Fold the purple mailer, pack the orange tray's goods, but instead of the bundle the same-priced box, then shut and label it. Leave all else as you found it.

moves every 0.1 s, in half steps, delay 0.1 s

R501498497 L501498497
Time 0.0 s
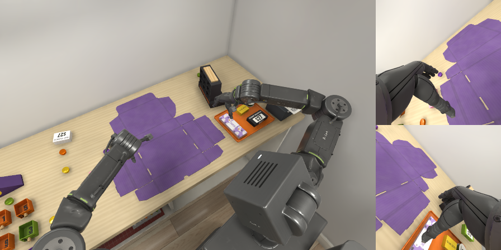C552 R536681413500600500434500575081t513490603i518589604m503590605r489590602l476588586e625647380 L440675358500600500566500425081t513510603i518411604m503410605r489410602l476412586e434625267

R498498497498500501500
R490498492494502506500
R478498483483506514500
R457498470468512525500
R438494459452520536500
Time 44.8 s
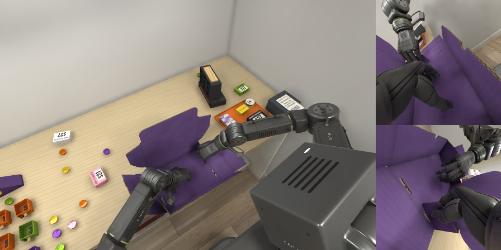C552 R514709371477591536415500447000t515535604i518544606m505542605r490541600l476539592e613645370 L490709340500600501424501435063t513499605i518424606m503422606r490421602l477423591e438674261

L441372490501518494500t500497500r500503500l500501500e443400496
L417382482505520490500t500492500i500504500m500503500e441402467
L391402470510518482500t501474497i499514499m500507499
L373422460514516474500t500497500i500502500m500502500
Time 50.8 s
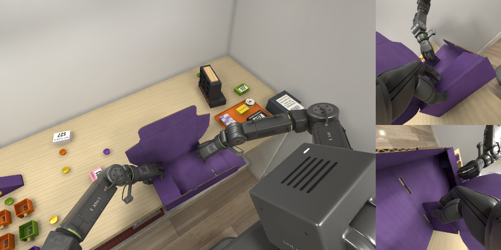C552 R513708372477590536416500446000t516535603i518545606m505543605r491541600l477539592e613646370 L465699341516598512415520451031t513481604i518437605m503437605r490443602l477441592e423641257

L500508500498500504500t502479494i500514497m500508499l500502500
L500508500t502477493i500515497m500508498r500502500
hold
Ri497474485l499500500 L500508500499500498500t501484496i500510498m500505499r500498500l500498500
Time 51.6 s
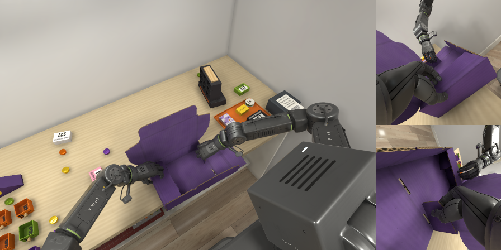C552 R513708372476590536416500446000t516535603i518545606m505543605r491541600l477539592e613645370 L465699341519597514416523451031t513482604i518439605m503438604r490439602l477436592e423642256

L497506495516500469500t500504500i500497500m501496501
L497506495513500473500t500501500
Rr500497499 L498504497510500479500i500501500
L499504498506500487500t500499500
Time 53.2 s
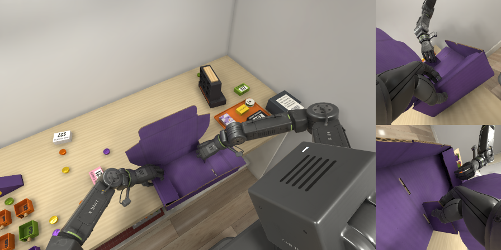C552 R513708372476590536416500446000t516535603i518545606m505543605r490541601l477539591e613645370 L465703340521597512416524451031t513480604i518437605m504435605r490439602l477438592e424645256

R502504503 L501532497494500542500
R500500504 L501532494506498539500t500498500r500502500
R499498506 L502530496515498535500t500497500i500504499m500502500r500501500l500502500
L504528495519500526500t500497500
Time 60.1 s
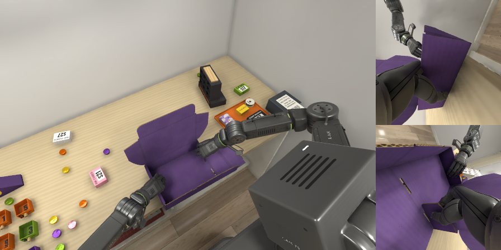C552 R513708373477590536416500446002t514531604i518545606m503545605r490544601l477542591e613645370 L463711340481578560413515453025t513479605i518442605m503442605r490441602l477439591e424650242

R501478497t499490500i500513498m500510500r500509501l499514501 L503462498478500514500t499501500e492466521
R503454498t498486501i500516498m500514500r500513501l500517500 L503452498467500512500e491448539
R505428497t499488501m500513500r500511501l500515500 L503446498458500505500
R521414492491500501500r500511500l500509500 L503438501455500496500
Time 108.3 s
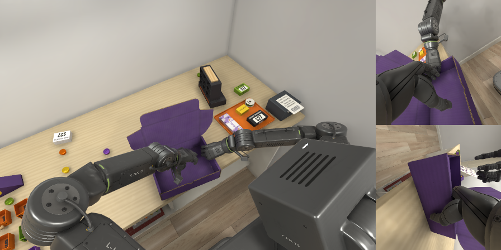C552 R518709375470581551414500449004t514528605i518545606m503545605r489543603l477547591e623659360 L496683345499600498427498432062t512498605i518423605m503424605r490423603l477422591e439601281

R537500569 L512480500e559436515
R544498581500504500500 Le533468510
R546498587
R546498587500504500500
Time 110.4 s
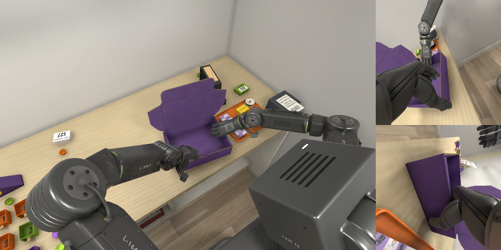C552 R534709404472581551412500452027t513519604i518559605m503559605r489560602l477561591e628651360 L498680345498600499432498427062t512498605i518423605m503424605r490423603l477422591e450587284

R500496496
R501482494496500498500
R501462494490500495500
R500436496477500486500
R500420496464502480500t500497500i500503500m500503500r500503500l500504500
R502414489452508476500t500491500i500509500m500509500r500509500l500507500
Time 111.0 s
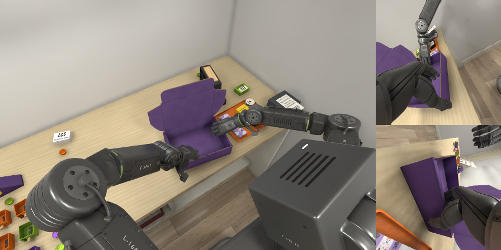C552 R534705403474584547412500452027t513519604i518559605m503559605r489560602l477561591e628650361 L498680345498600499432498427062t512498605i518423605m503424605r490423603l477422591e450587284

R508418479447518477500t500486500i500514500m500514500r500514500l500514500
R521432458452536483500t500486500i500514500m500514500r500514500l500513499
R530448438459552488500
R539462423467566493500t500495500l500503499
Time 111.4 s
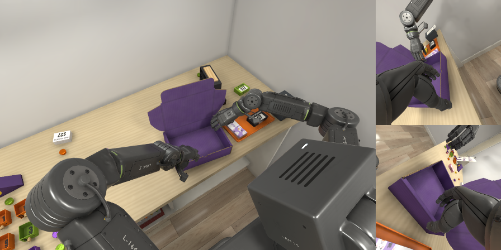C552 R535693400487596525409499459053t513507604i518572606m503572605r489573602l477575592e625645364 L498680345498600499432498427062t512498605i518423605m503424605r490423603l477422591e450587284

R540468418471570495500
R540472418472570497500
R537474424472564497500
R528478437477554498500
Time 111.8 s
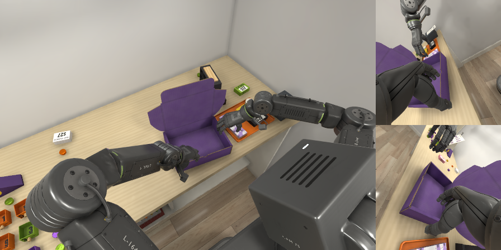C552 R542688388498599511400498495062t513502604i518576606m503576605r489577602l477578591e635640359 L498680345498600499432498427062t512498605i518423605m503424605r490423603l477422591e450587284

R522482453483540499500
R512490471490524499500
R506494484
hold
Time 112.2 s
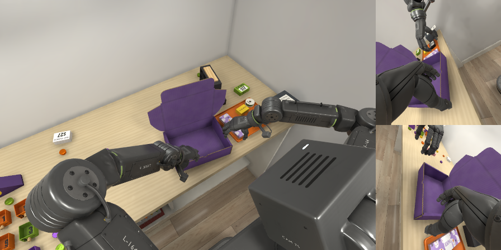C552 R546685380500600501402500520062t513502604i518576606m503576605r489577602l477578591e640637354 L498680345498600499432498427062t512498605i518423605m503424605r490423603l477422591e450587284

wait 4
R500498496 L500498496
R498498494 L498498494
hold
hold
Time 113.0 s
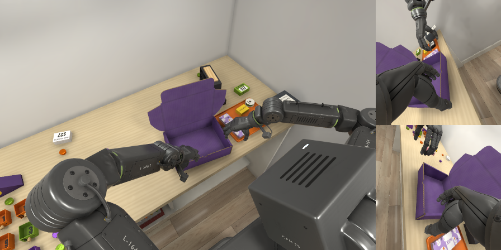C552 R547685379500600500402500522062t513502604i518576606m503576605r489577602l477578591e641636354 L498680345498600499432498427062t512498605i518423605m503424605r490423603l477422591e450587284

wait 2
L502498496
L513496499503502493500
L536492501506506484500
L565484506512510471500
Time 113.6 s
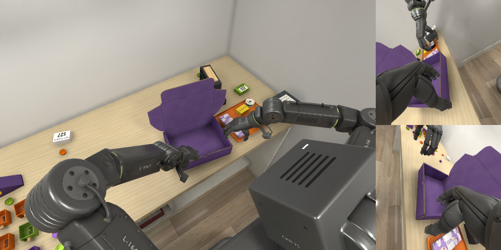C552 R546684379500600500402500522062t513502604i518576606m503576605r489577602l477578591e641636354 L498680345499600499432498427062t512498605i518423605m503424605r490423603l477422591e450587283

L592470510519514459500e466558510
L611450517528514447500e457576511
L616426526537508436500e446598508
L605398538545498426500e438622499
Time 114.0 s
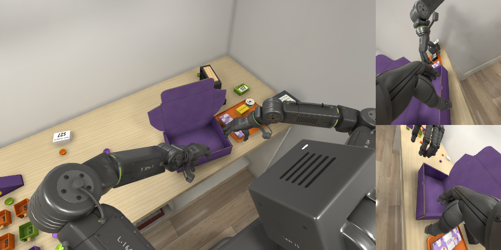C552 R546685379500600500402500522062t513502604i518576606m503576605r489577602l477578591e641637354 L511676347517598507429517432062t512498605i518423605m503424605r490423603l477422591e445594285

L573378548551484425500e433644488
L524366563554466428500e434660475
L462370571551446434500e437672457
Re497496502 L398392574540428448500e446680442
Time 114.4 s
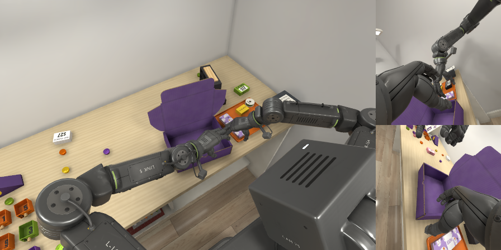C552 R546684379500600500402500522062t513502604i518576606m503576605r489577602l477578591e641637354 L527658355551580531446558439062t512498605i518423605m503424605r490423603l477422591e436612284

L336430567524414463500e453676419
L290482546504408481500e465668401
L261536515481410496500e478658384
L254582474462420510500e489640372
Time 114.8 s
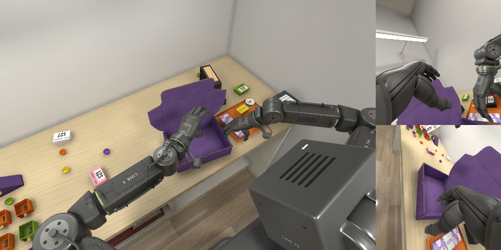C552 R546684379500600500402500522062t513502604i518576606m503576605r489577602l477578591e641636354 L507643367548560564488577437062t512498605i518423605m503424605r490423603l477422591e428637274

L265616432443436522500e499620361
L292636393431456530500e505592359
L328638363425478531500e511566360
R501498497 L365628344424498529500e513542368
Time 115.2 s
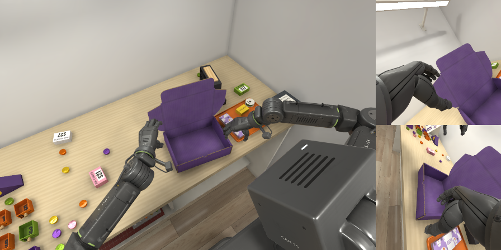C552 R546684379500600500402500522062t513502604i518576606m503576605r489577602l477578591e641636354 L469658361518578560510559420062t512498605i518423605m503424605r490423603l477422591e427657253

L397608335429514526500e515522379
L428586339435526525500e513508394
L450564351444532519500e511496410
L469544370453536516500e510490427
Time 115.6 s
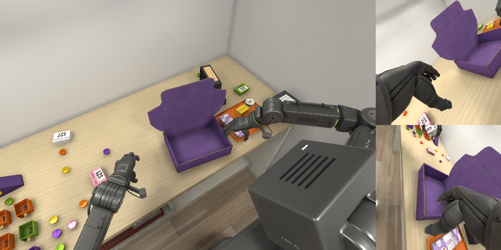C552 R546684378500600500402500522062t513502604i518576606m503576605r489577602l477578591e641636354 L450677336505596527502527404062t512498605i518423605m503424605r490423603l477422591e429662232

L482530393462534510500e508488445
L491518418472528508500e506490461
L496510446482520505500e504492476
L498504468e502496489
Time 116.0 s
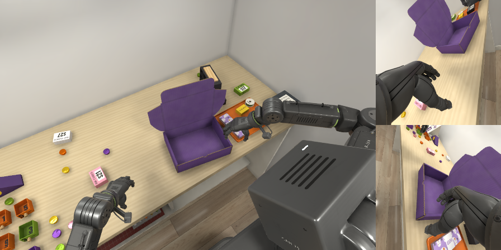C552 R546684378500600500402500522062t513502604i518576606m503576605r489577602l477578591e640636354 L445683318501600505483505402062t512498605i518423605m503424605r490423603l477422591e430660222

hold
hold
hold
hold
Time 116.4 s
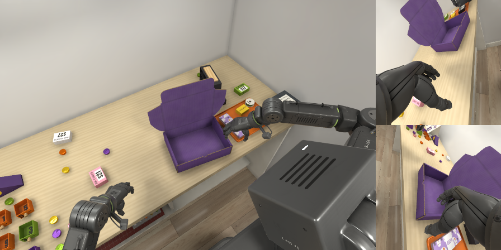C552 R546684378500600500402500522062t513502604i518576606m503576605r489577602l477578591e640636354 L445684314500600500478500402062t512498605i518423605m503424605r490423603l477422591e431660220

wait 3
L502500499
hold
hold
B500502498
L502498499 B501509489
B503520476
B506531461
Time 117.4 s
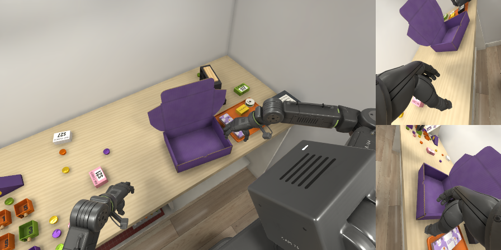C552 R547684378500600500403500523062t513502604i518576606m503576605r489577602l477578591e640636352 L445684315500600500477500403062t512498605i518423605m503424605r490423603l477422591e429660221

B508541449
B510550439
B511557430
B513561424
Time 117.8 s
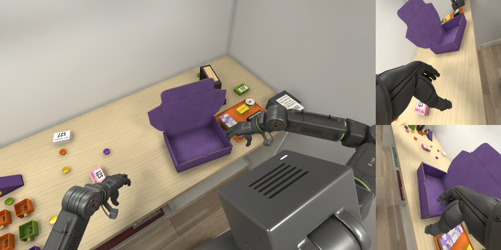C552 R548684372500600500406500535062t513502604i518576606m503576605r489577602l477578591e637636334 L439684323500600500465500406062t512498605i518423605m503424605r490423603l477422591e411660232

B513564420
B514565420
B513563421
B513559426
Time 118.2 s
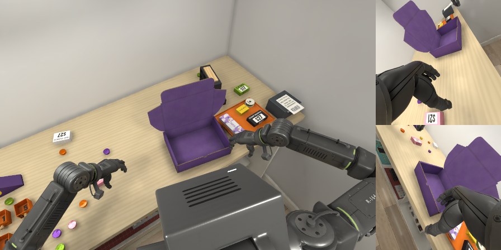C552 R549684362500600500417500555062t513502604i518576606m503576605r489577602l477578591e628636305 L431684338500600500445500417062t512498605i518423605m503424605r490423603l477422591e384660256

B511554433
B509547443
B507537454
B505526467
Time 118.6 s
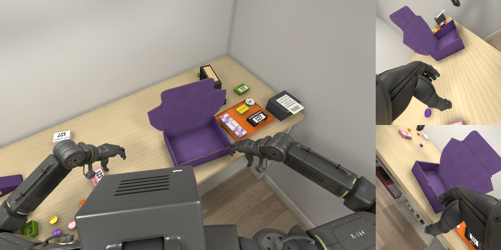C552 R547684353501600500429500570062t513502604i518576606m503576605r489577602l477578591e615636282 L427684352500600500430500429062t512498605i518423605m503424605r490423603l477422591e366660281

B502515481
hold
hold
hold
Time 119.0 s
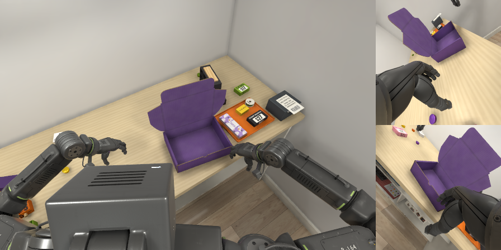C552 R547684350501600500433500575062t513502604i518576606m503576605r489577602l477578591e609636275 L427684357500600500425500434062t512498605i518423605m503424605r490423603l477422591e361660290

hold
hold
L497500499
hold
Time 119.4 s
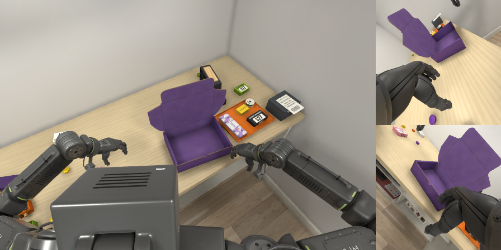C552 R547684350500600500433500575062t513502604i518576606m503576605r489577602l477578591e609636275 L428684357500600500425500433062t512498605i518423605m503424605r490423603l477422591e361660289

hold
L489500505500496500500e492482498
L471502514500488500500e485468491
L443506529500478500500e479458485
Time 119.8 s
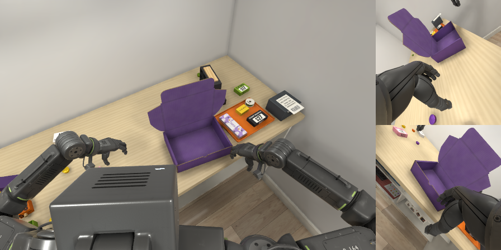C552 R547684350500600500433500575062t513502604i518576606m503576605r489577602l477578591e609636275 L427684357500600500426500433062t512498605i518423605m503424605r490423603l477422591e361660289

L416508544500468500500e480460480
L390510558500458500500e482466479
L370512568500450500500
L359514573501446502500
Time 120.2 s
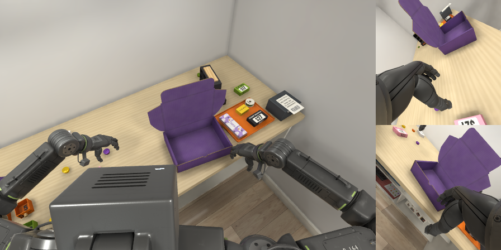C552 R547684350500600500433500575062t513502604i518576606m503576605r489577602l477578591e609636275 L416685363500600500436500423062t512498605i518423605m503424605r490423603l477422591e358653287

L354514576501444502500
L352514577501442502500
L352514580501442502500
L354516579501442502500
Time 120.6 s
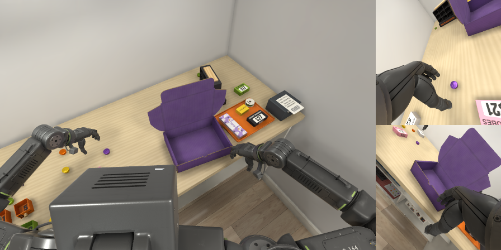C552 R547684350500600500433500575062t513502604i518576606m503576605r489577602l477578591e609636275 L394688375501600500461500408062t512498605i518423605m503424605r490423603l477422591e357651286

L354516579501442502500
L354516579502442503500
L356514575502444503500
L367512570502448503500
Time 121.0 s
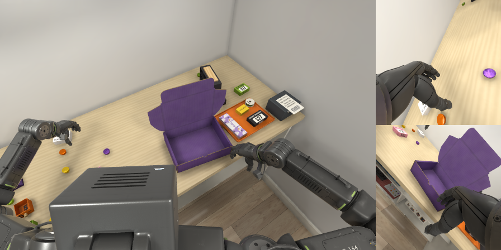C552 R547684350501600500433500575062t513502604i518576606m503576605r489577602l477578591e609636275 L371690388501600499491500400062t512498605i518423605m503424605r490423603l477422591e360656292

L382512564501452502500
L409510551499462503500
L435506536499472503500
L464502521
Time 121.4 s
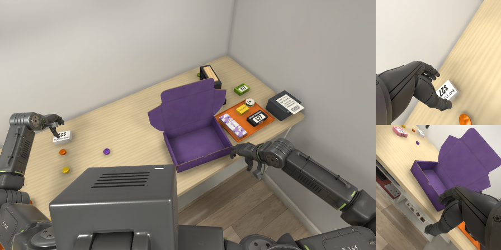C552 R547684350501600500433500575062t513502604i518576606m503576605r489577602l477578591e609636275 L351692399501600500518499402062t512498605i518423605m503424605r490423603l477422591e366658303

L482500509502492503500
hold
hold
hold
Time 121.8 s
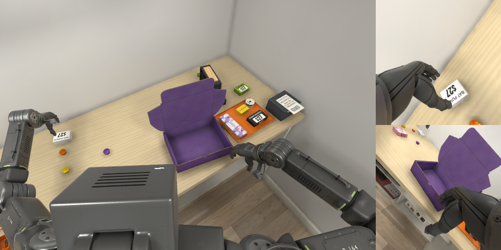C552 R547684350501600500433500575062t513502604i518576606m503576605r489577602l477578591e609636275 L346693402500600500524500403062t512498605i518423605m503424605r490423603l477422591e368657307

L500510500
L498524501
L498546504
L497562507
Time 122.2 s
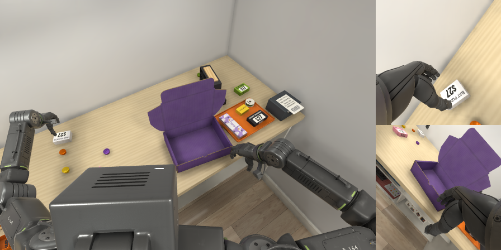C552 R547684350501600500433500575062t513502604i518576606m503576605r489577602l477578591e609636275 L346694402500600500525500403062t512498605i518423605m503424605r490423603l477422591e369658307

L497564507
L498560504
L498552501501498502500
L500546500
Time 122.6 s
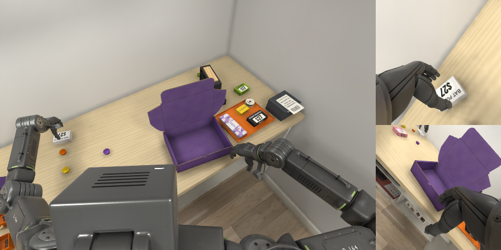C552 R547684350501600500433500575062t513502604i518576606m503576605r489577602l477578591e609636275 L346704403500600500525500403062t512498605i518423605m503424605r490423603l477422591e371661309

L502542499
L502536499500500500500
L501524497
hold
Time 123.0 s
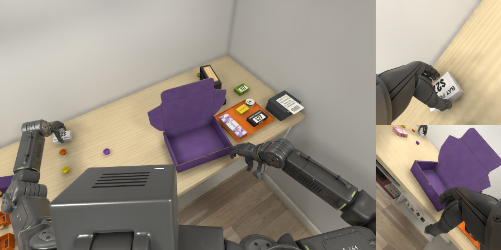C552 R547684350501600500433500575062t513502604i518576606m503576605r489577602l477578591e609636275 L345711404500600500525500403062t512498605i518423605m503424605r490423603l477422591e373663310

L501504497
Lt500498500i500502500m500503500r500502500l500503501
Lt500492500i500508500m500508500r500507500l500508501
Lt500489500i500511500m500511500r500511500l500511501
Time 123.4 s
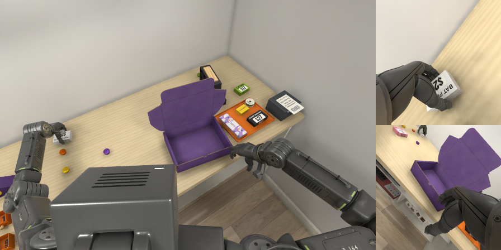C552 R547684350501600500433500575062t513502604i518576606m503576605r489577602l477578591e609636275 L345713403500600500525500403061t512498605i517424605m503424605r490423603l477423591e374664310

Lt500498500i500501500m500501500r500506500l500504500
Lt501492500i500503500m500501500r500504500l500502500
Lt501482498i500506499m500503499r500502499
Lt501478497i500510499m500505499r500503499
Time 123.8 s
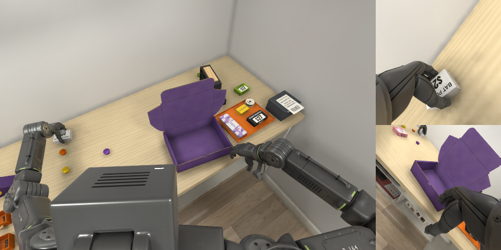C552 R547684350501600500433500575062t513502604i518576606m503576605r489577602l477578591e609636275 L345713403500600500525500403051t513493605i518430606m503430606r489431603l477431592e374664310

hold
L501496497t500478496i500513499m500508499r500504500l500504500
L502484499l500501500
L502466499
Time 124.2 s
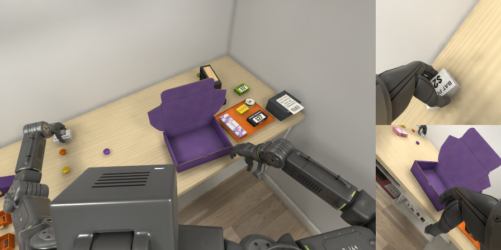C552 R547684350501600500433500575062t513502604i518576606m503576605r489577602l477578591e609636275 L345713403500600500525500403047t514490605i518431605m503431605r489431602l477432592e374664310

L502442499l500501500
L501424497
L501422497
L501434497
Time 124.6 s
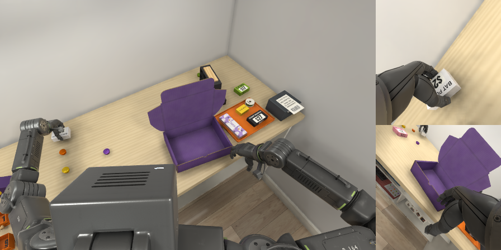C552 R547684350501600500433500575062t513502604i518576606m503576605r489577602l477578591e609636275 L345707404500600500525500403047t514491605i518431605m503431605r489432602l477433592e372662309

L501456497
hold
Lt498478496r501504499
hold
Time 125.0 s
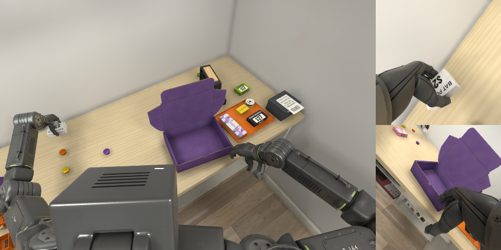C552 R547684350501600500433500575062t513502604i518576606m503576605r489577602l477578591e609636275 L345698404500600500525500403047t514491605i518431605m503431605r489432602l477433592e370659309

hold
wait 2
L502498496
hold
hold
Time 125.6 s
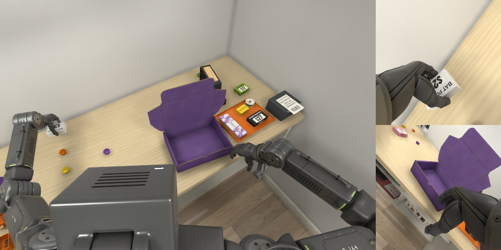C552 R547684350501600500433500575062t513502604i518576606m503576605r489577602l477578591e609636275 L345698404500600500525500403047t513491605i518432605m503432605r490432602l477433592e370659309

hold
L515494490500506500500
L533492481500512500500
L560488464500522500500
